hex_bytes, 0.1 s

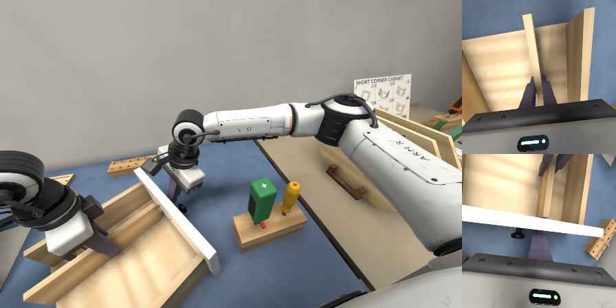R -179 401 269, -37 93 -3, -71 -26 66, 0. L -294 416 146, 3 100 3, -74 0 67, 15. Base. Camera 469, 0 64 77, 100 0 0

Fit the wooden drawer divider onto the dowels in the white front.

800800800800800800FF2800800800800800800B8D800800800
